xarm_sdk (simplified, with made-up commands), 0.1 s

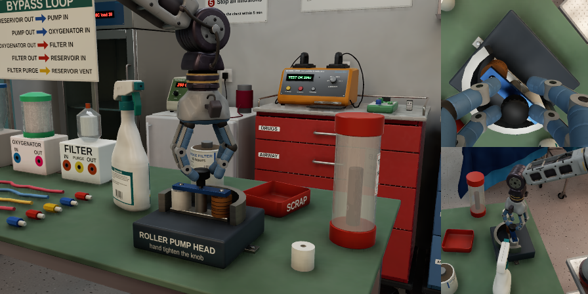R 643 -235 147, -1 0 -100, -71 70 0, 28, tips 18 -22 147, 18 22 146, -18 24 147, -18 -23 147. Base. Camera -42 -624 352, 87 45 -20, 46 -89 0
arm.set_servo_cartesian([642.8, -234.8, 146.5, 179.8, -0.3, -134.5])
arm.set_gripper_position(190)
arm.move_thumb(18.4, -22.3, 146.6)
arm.move_index(18.4, 21.8, 146.5)
arm.move_middle(-18.4, 23.7, 146.8)
arm.move_ring(-18.4, -23.1, 146.6)
base.move(0.0, 0.0, 0.0)

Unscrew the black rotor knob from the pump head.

arm.set_servo_cartesian([643.2, -234.8, 147.1, 179.9, -0.4, -133.2])
arm.set_gripper_position(199)
arm.move_thumb(18.4, -23.4, 146.6)
arm.move_index(18.4, 22.9, 146.6)
arm.move_middle(-18.4, 16.9, 145.0)
arm.move_ring(-18.4, -18.2, 144.8)
base.move(0.0, -0.1, 0.0)
